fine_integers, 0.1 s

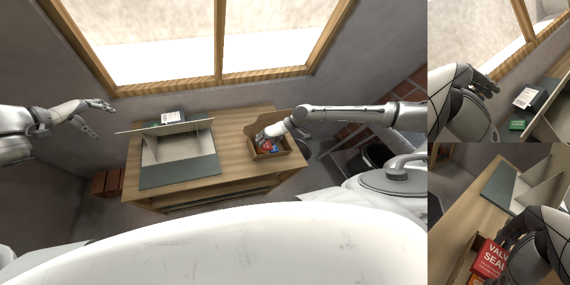R 452 -362 888, 1 0 -100, 9 100 0, 50, tips 13 17 134, 25 82 135, 6 83 135, -11 82 132. L 542 330 1114, 14 -27 -95, -86 44 -25, 100, tips 9 7 134, 25 -109 136, 6 -109 135, -11 -110 132. Base. Head -11 58. Camera 122 -13 1536, 52 -10 -85, -19 -98 0
45164,-36183,88844,1457,31294,-1,4973,1300,1652,13392,2492,8234,13536,640,8256,13537,-1129,8243,13166,54217,33006,111423,15757,-26536,4826,9993,914,716,13388,2467,-10905,13555,630,-10889,13508,-1126,-10977,13158,0,0,0,-1908,10122

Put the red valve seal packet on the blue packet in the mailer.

46516,-41730,88964,502,31420,24,3482,1200,3052,13191,2389,7471,13450,593,7793,13448,-1114,7991,13078,54214,33007,111420,15753,-26528,4835,9966,898,704,13389,2463,-10903,13556,638,-10951,13522,-1122,-10988,13156,5,2,1,-1906,10120
